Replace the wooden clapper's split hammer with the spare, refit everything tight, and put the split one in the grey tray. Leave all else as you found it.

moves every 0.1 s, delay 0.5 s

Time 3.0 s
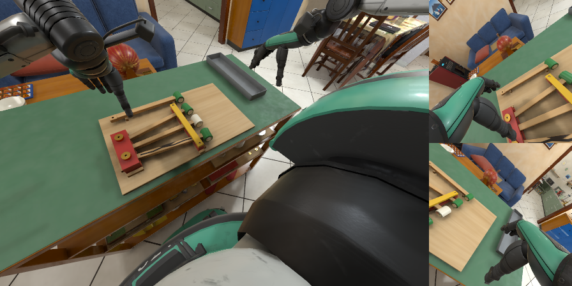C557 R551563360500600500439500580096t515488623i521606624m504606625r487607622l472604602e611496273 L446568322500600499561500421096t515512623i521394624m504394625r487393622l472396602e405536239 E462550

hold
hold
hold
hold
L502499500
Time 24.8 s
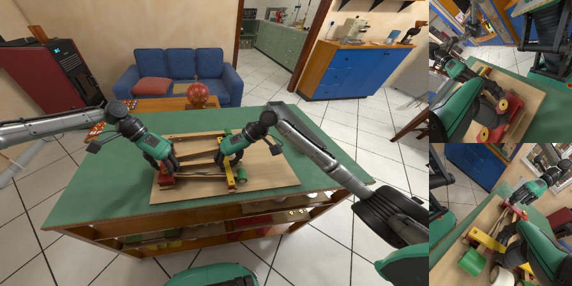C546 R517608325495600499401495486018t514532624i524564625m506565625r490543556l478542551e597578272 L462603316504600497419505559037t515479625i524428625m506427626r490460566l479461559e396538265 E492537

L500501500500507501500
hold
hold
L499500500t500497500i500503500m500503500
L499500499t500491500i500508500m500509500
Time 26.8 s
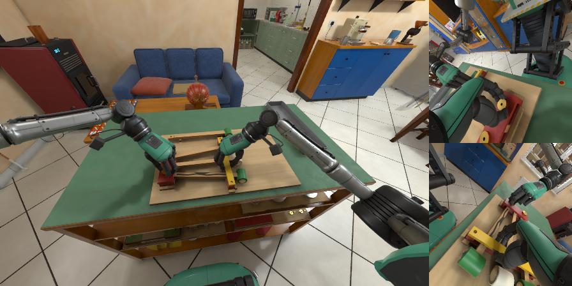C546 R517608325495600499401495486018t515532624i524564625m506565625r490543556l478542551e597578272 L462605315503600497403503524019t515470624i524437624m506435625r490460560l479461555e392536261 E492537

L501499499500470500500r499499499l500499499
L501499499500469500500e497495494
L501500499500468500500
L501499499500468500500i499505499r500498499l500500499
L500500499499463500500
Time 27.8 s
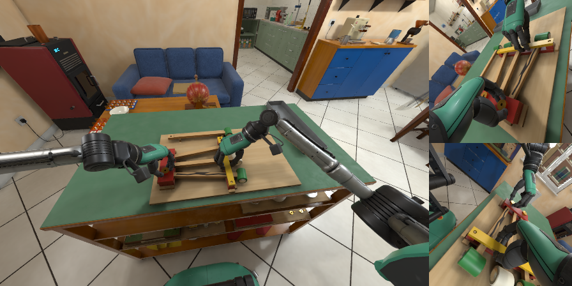C546 R517608325495600499401495486018t515532624i524564625m506565625r490543556l478542551e597578272 L462605315502600502465503406019t515469624i524437625m506435625r490457556l478458551e383529247 E492537

L500499501499443501500e542513540
L500500500498443501500e545506536
L500500500498443502500e546492532
L500499500498443502500e546480527
L500499500499448501500e538477519
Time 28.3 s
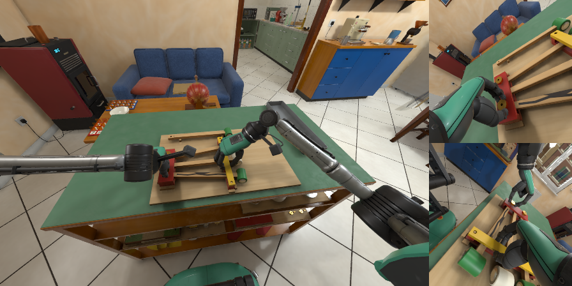C546 R517608325495600499401495486018t515532624i524564625m506565625r490543556l478542551e597578272 L462605316500600504551503414019t515470624i524437625m506435625r490456556l478458551e396535266 E492537

L500499500499459501500e528481512
L500499499498473500500e519487507
L500499499498487500500
L500499499499496500500
hold
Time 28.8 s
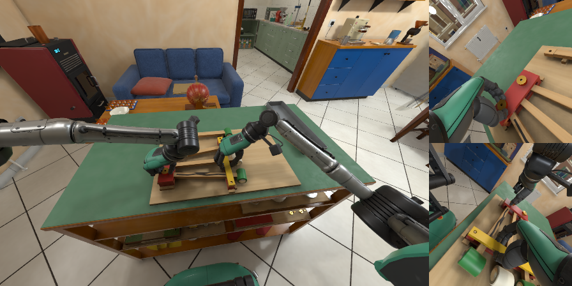C546 R517608325495600499401495486018t515532624i524564625m506565625r490543556l478542551e597578272 L462605316496600501600504496019t515470624i524437625m506435625r490456556l478458551e418530280 E492537

hold
hold
hold
L501499499
hold
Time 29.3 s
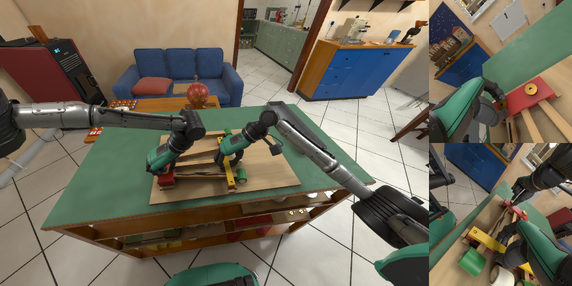C546 R517608325495600499401495486018t515532624i524564625m506565625r490543556l478542551e597578272 L462605316496600499598504520019t515470624i524437625m506435625r490456556l478458551e422527282 E492537

hold
Lt501489497i499504499m499506498
L500499499500502500500t501496499i500501499m500502499e502492500
L501498499500510500500t500501500i500499500m500499500e503484499
L501496499500521500500t500501500i500499500
L500495499500536500500t499502500i500499500m500498500
L500496499500549500500t499503500i500498500m500498500
L500497499500556500500t499505500i500495500m500495500r500501501l500500501
L500499499500558500500t500506500i500494500m500495500r500502504l501501504
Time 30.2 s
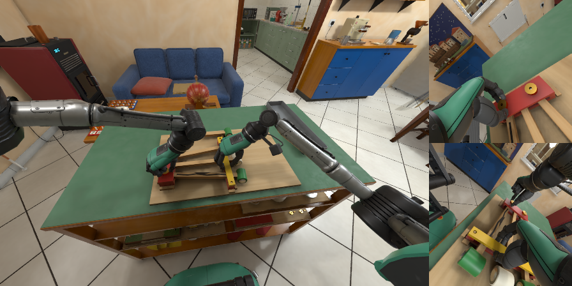C546 R517608325495600499401495486018t515532624i524564625m506565625r490543556l478542551e597578272 L462605316496600499599504514021t516471624i524436625m506434625r490456556l478458551e423524282 E492537

L500499499501558499500i500495500r500501503l500501503e463485471
L500499498501557499500r500502506l501502505e456494465
Re500500501 L500499498500557499500r500501504l500500503e445518456
L499500498500557499500r500500504l500499503e445532450
L497500500501555499500r500500502l500500502
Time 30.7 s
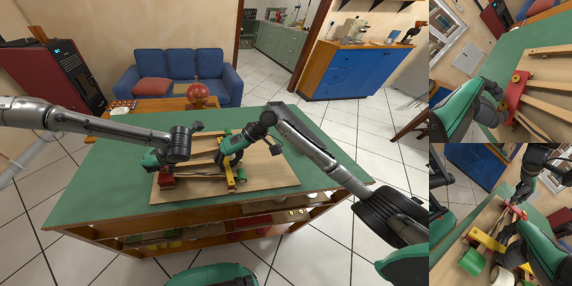C545 R517608325495600499401495486018t515532624i524564625m506565625r490543556l478542551e597578272 L462603316497600502575503434032t515476624i524431625m506429625r490458557l478459552e411517275 E492537

L498500500501552499500r500500502
L499499501501543499500r500500502
L499498501501532498500r500500502l501500501
L499499502500526498500r500501501l501500501
L499499502500524499500e505489503
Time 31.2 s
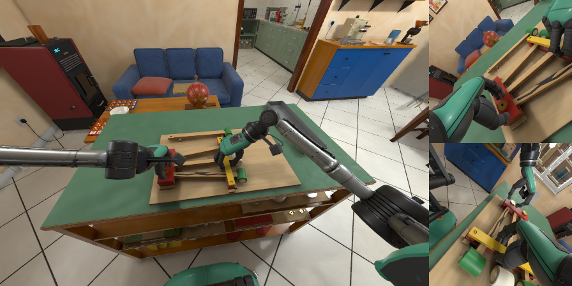C546 R517608325495600499401495486018t515532624i524564625m506565625r490543556l478542551e597578272 L463603314500600502482502402036t515478624i524428625m506427625r490459564l478460558e388521253 E492537

L498499502501524500500l500501501e499507501
L499500501500526500500e493527498
L499500501500528500500e495533502
L499502500500530500500e499533506
L499500501500534500500
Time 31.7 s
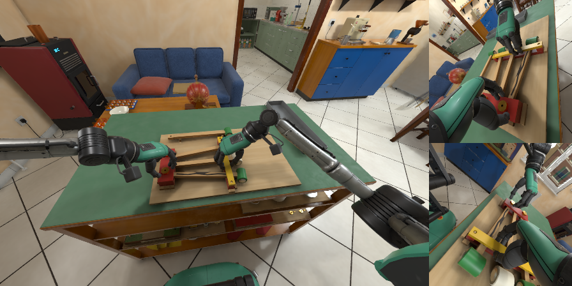C546 R517607325495600499401495486018t515532624i524564625m506565625r490543556l478542551e597578272 L462602315503600501429503430036t515479624i524428625m506427625r490460566l479460559e386516249 E492537

L499499501500544500500
L500500500500553500500
L500500501500557499500
L500500501500558500500e537508540
L501502501500558501500
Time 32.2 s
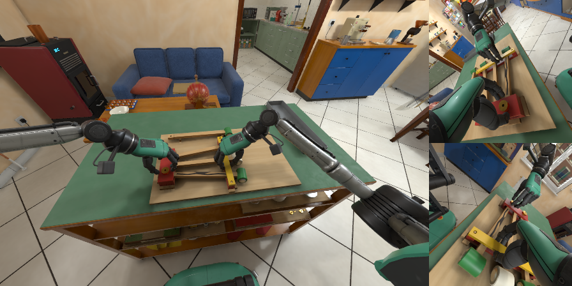C546 R517608325495600499401495486018t515532624i524564625m506565625r490543556l478542551e597578272 L462603315503600500403503475036t515479624i524428625m506427625r490460566l479461560e385530251 E492537

L501503501500555501500e544501536
L501504501500544501500
L500503501500530502500e526495517
Rt502511497i498493498m501495499 L499502500500515502500
hold
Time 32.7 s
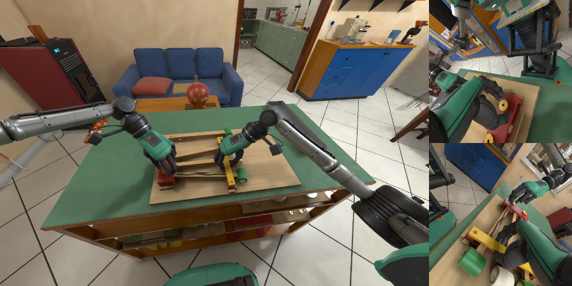C546 R517608325495600499401495486018t515532624i524564625m506565625r490543556l478542551e597578272 L462603316503600496435505575036t515479624i524428625m506427625r490460566l479461560e401537270 E492537

hold
hold
hold
hold
L500500501
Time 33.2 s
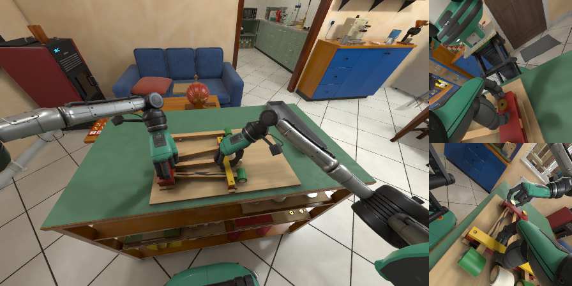C546 R517608325495600499401495486018t515532624i523564625m507564626r490543556l478542551e597578272 L462604316501600495466505594036t515479624i524428625m506427625r490460566l479461560e412536277 E492537

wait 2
Lt500499500m500502500
Lt500494500i500506500m500507500
L499501500t500492500i500508500m500508500
Lt500495499i500502500m500502499l500500499
L500500500501497500500t500500501i500501500m500501500
L500499500501492500500t500498500i500505500
L500499499500482500500i500504500m500500501l501500500
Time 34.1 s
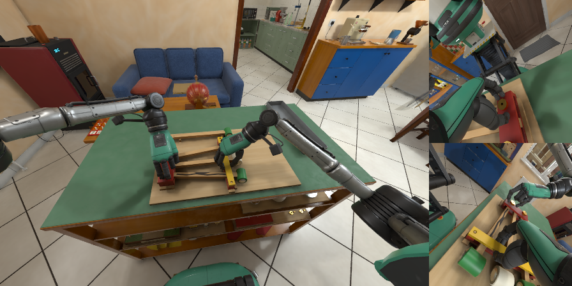C546 R517608325495600499401495486018t515532624i523564625m507564626r490543556l478542551e597578272 L462604316501600495466505594035t515478624i524428625m506429625r490460566l479461560e412536277 E492537

L500500499500471500500i499500499m500502499e479499486
L500500500500459500500t501493498i499502499m500504498r500499499l500500499
L499500499500449500500t502488497i499505499m500506498r500500497l500500497e461496468
L499500498500445499500t502486496i499507499m500507498l501500497
L500499498501444499500i499507498r500500497l501499497e463492461
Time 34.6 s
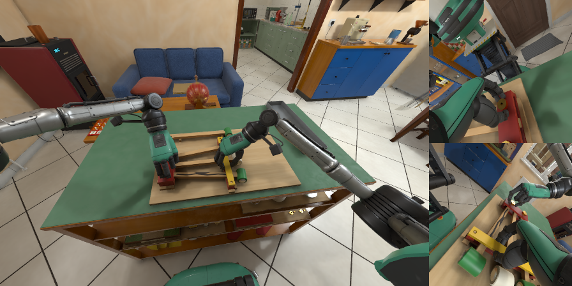C546 R517608325495600499401495486018t515532624i523564625m507564626r490543556l478542551e597578272 L462605316501600496454504589022t515471624i524435626m506433626r490460566l479461559e409536276 E492537

L500499499501445499500t502486496i499507498m499508497r500500497
L501499499501447499500r500500497l500500498e477485467
L501499499500456499500r500500497l500500498e485480475
L501499499500466499500m500507498l500500498
L501499500500471500500t503485496r500499497l500499498
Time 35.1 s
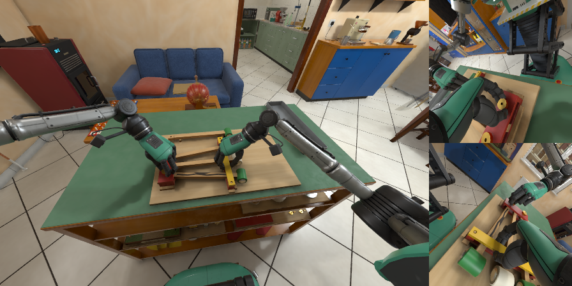C546 R517608325495600499401495486018t515532624i523564625m507564626r490543556l478542551e597578272 L462605316503600497405503531019t514470624i524436625m507435625r490460563l479461556e391534260 E492537

Rt500511497i500494499m499495498 L502499500501473500500e502476498
L502499499500474500500e505476501
L502499499500474499500r499499499l500499499
L502499499500474500500
L501499499500474500500
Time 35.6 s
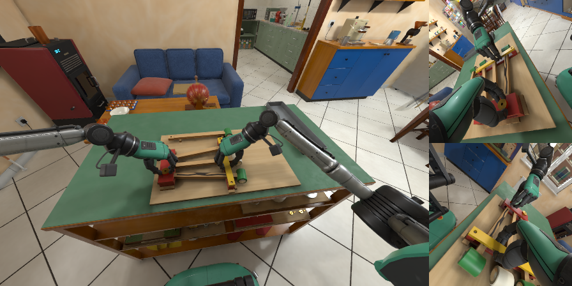C545 R517609325495600499401495486018t515532624i523564625m507564626r490543556l478542551e597578272 L462605316503600501414503449019t514470624i524436625m506436625r490460558l479460553e384526249 E492537

L501500500499469500500i499505498r500498499e500511505
L501500500500459500500
L501499501500449501500e516510528
L501499501500445501500
L501499501500444501500e535505544
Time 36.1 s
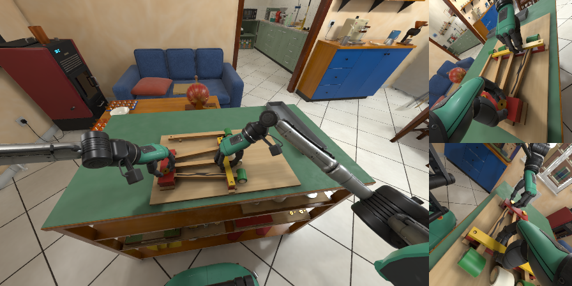C545 R517608325495600499401495486018t515532624i524564626m506564626r490543556l478542551e597578272 L462605315502600502447503415019t514470624i524437625m506436625r490459557l478459551e385523249 E492537

L501500501500443501500
L500499502499443501500e542511539
L500499501499443501500
L500500500499443502500e541510528
L500500500498443501500e542494524
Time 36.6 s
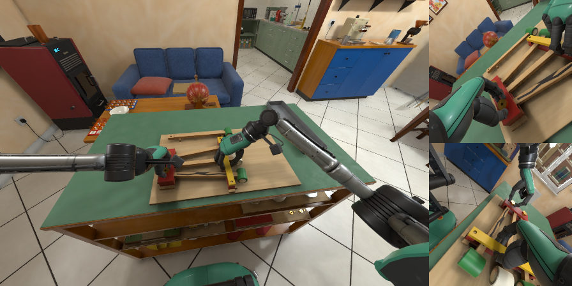C546 R517608325495600499401495486018t514532624i524564626m506564626r490543556l478542551e597578272 L462605315500600503530503405019t514470624i524436625m506435625r490457556l478459551e394527263 E492537

L500499500498448501500e538482518
L500499500498458501500e530482512
L500499499499471501500e521487507
L499499499499486500500
Rt502511496i499494498
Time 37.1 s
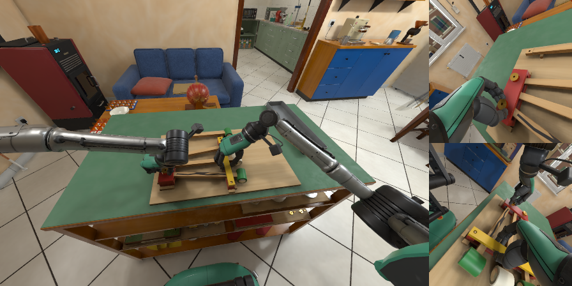C546 R517608325495600499401495486018t515532624i524564626m506564626r490543556l478542551e597578272 L462605316497600502594503466019t515470624i524436625m506436625r490457556l478459551e415530279 E492537

L500499499499499500500
hold
hold
hold
hold
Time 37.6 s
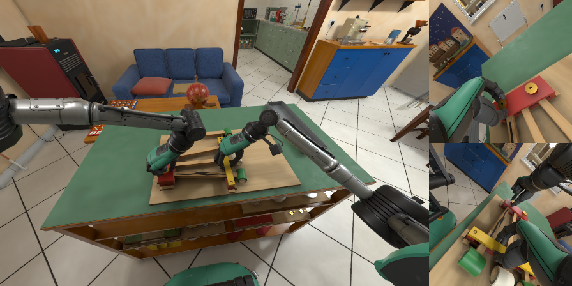C546 R517608325495600499401495486018t515532624i524564626m506564626r490543556l478542551e597578272 L462605316496600500598504520019t515470624i524436625m506436625r490457556l478459551e423525282 E492537

L499499498
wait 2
L499499500t501487496i500504499e501497500
L499499500500502500500t500494499i500502500m500503499e504490500
L499498500500510500500t500501500i500499500m500499500e503486499
L500496500500521500500
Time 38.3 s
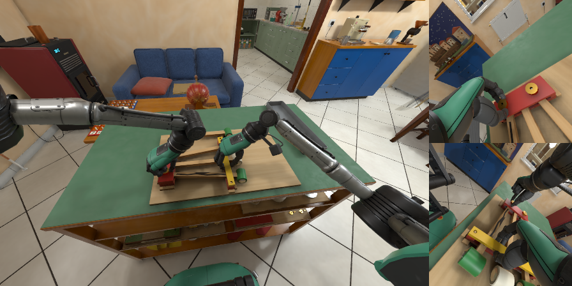C546 R517608325495600499401495486018t515532623i523564625m506564626r490543556l478542551e597578272 L462605316496600499598504520019t515470624i524436625m506436625r490457556l478459551e423525282 E492537

L500496500500536500500t500501500i500498500m500498500
L500496499500549500500t500501500i500497500m500497500
L500497498500555500500t500504500i500495500m500495500
L500498498500556500500t500506500i500494500m500494500r500501502l501502503e467484478
L501499499501556500500r500502506l500502505
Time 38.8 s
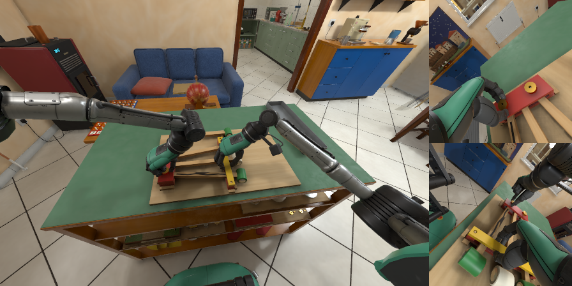C546 R517608325495600499401495486018t515532623i523564625m506564626r490543556l478542551e597578272 L462604316496600499600504505022t515472625i524435625m506435625r490457556l478459551e423520281 E492537

L501499499501556499500r500501504e452501466
Re500500500 L500500498500556499500r500503504e443521458
L499500498500556499500r500502504l501500502e445530452
L498500500501555499500
L498500500501553499500l501500502
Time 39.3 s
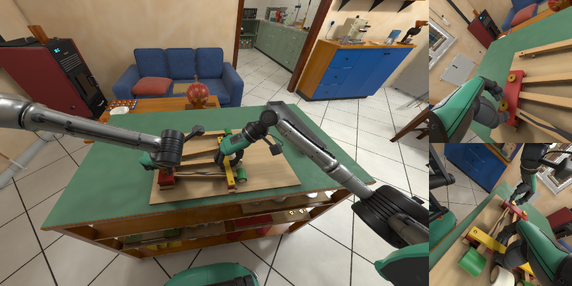C546 R517608325495600499401495486018t515532623i523564625m506564626r490543556l478542551e597578272 L462603316497600502562503421035t515478625i524428625m506428625r490458559l479460554e409513272 E492537

L499499500501542499500r500499502l500500502
L500498501501530498500
Rt501510497 L500499501500523499500e505482500
L499500501500522499500
L499499502500522500500e506489504
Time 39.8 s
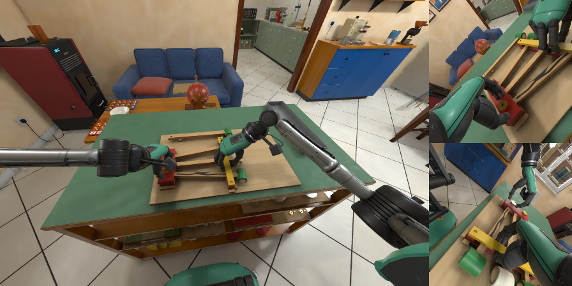C546 R517608325495600499401495486018t515532623i523564625m506564626r490543556l478542551e597578272 L463603315500600502466502406036t515479625i524428625m506427625r490461564l479461558e387520251 E492537

L499499503501522500500e496512500
L499500501500524500500e489531498
L498500500500525500500e491536498
L499500499500526500500e494534500
L499499501500532500500e502530509
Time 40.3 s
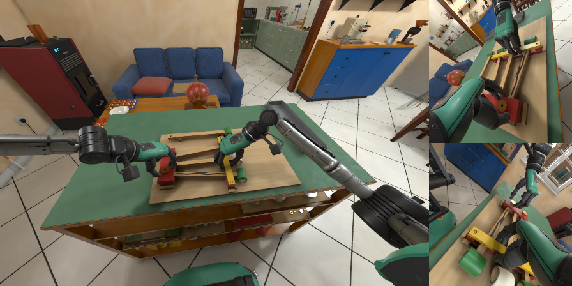C546 R517608325495600499401495486018t515532623i523564625m506564626r490543556l478542551e597578272 L462602315503600502427503432036t515479625i524428625m506427625r490460566l478461559e388512250 E492537

L499502500499543500500
L500500501500552500500
L501499501500556500500
L501500501500557500500e537507541
L501502501500557500500
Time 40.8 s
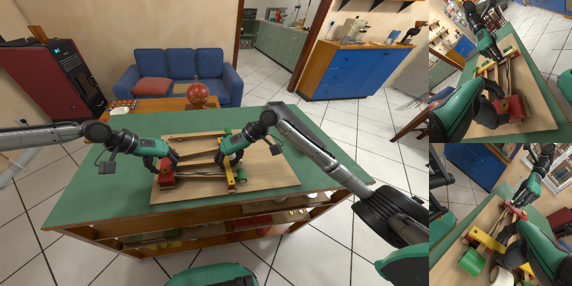C545 R517608325495600499401495486018t515532623i523564625m506564626r490543556l478542551e597578272 L462603316503600500404503473036t515479625i524428625m506427625r490460566l478461559e385529251 E492537

L500503501500552501500e541501534
L500504500500541501500
L499502501500527502500
L499501500500512502500
hold
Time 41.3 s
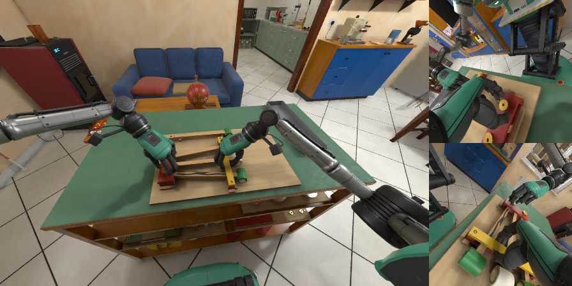C546 R517608325495600499401495486018t515532623i523564625m506564626r490543556l478542551e597578272 L462603316504600497424505565036t515479625i524428625m506427625r490460566l478461559e400536269 E492537

L500500500
hold
Lt500494500i500503501m500505500
L500500499500501500500i500509501m500511500
Lt500494500i500510500m500505500
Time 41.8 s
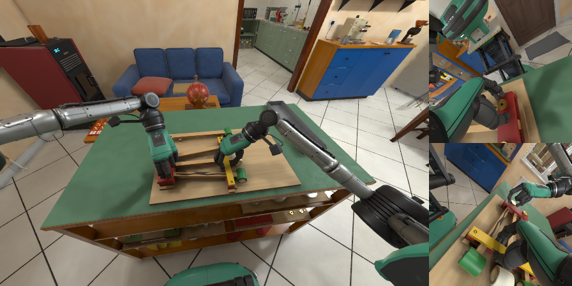C546 R517608325495600499401495486018t515532623i523564625m506564626r490543556l478542551e597578272 L462604316502600495458505590036t515479625i524428625m506427625r490460566l478461559e410537276 E492537

L500500499500500500500t500495500m500506500
L500500500500498500500t500495500m500500499
L500500500500495500500t500496498i499503499m500504498
L499500499500489500500t501490497i499506498m500506497r500500497l501500498
L499500499500478500500t502486495i498508497m500509497e483497489
L500500499501465500500i499507498r500500497l501500497
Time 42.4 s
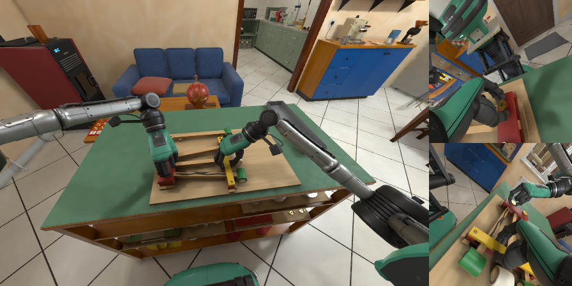C546 R517608325495600499401495486018t515532623i523564625m506564626r490543556l478542551e597578272 L462604316501600495458505591021t515472625i524437626m506435626r490460566l478461559e410537276 E492537

L500500499501452500500t502486496r500500497
L499499499500443500500i499507498r500500497l501500498e459495461
L499499499500439499500r500500497l500500498
L500499499500442499500r500500497l500500498e468488460
L500499499501450499500
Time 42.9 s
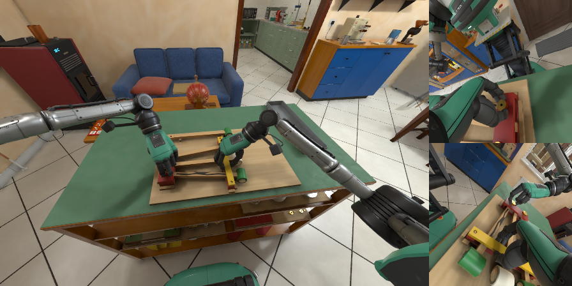C546 R517608325495600499401495486018t515532623i523564625m506564626r490543556l478542551e597578272 L462604316502600496432504573019t515470624i524438625m506436625r490460563l479461557e403536271 E492537

L500500500501456500500t503486496r500499498l500499498e486480477
Rm500494497 L500499500500461500500
L500499499500467499500e498475491
L501499499501472499500r499499499l500499499
L501499499500474500500
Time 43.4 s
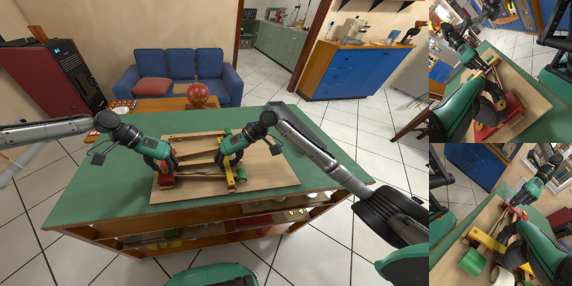C546 R517608325495600499401495486018t515532623i523564625m506564626r490543556l478542551e597578272 L462604315503600499402503483018t514470624i524438625m506435625r490460559l479461554e386532253 E492537

L501500498499473500500
L501500499500469500500r500499499l500499499
L500500500500464500500e500511504
L500499500500461500500
L501499501500454501500
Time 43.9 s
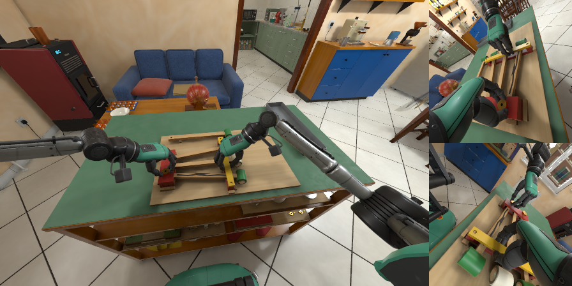C545 R517609326495600499401495486018t515532623i523564625m507564625r490543556l478542551e597578272 L462606316503600502428503431018t515470624i524438625m506435625r490459557l478459552e385523249 E492537

L501499501500445501500e527507539
L501500501500440501500
L501500501500439501500e545509548
L500500501499438501500
L500499501499438501500e546515536
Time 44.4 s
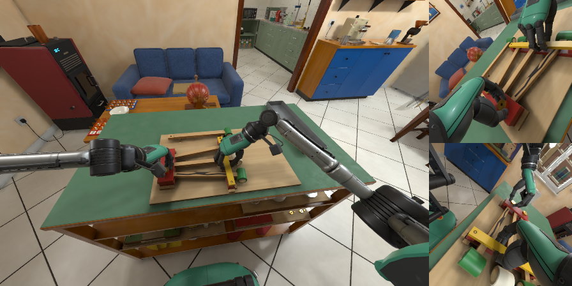C546 R517608325495600499401495486018t515531623i523564625m507564625r490543556l478542551e597578272 L462604315502600503486503401018t515470624i524438625m506436625r490458556l478458551e386526253 E492537

L500500500498439501500e546502530
L500500500498440501500e547483525
L500499500498449501500e541477518
L500499500499461501500e530482511
L500499500499477500500
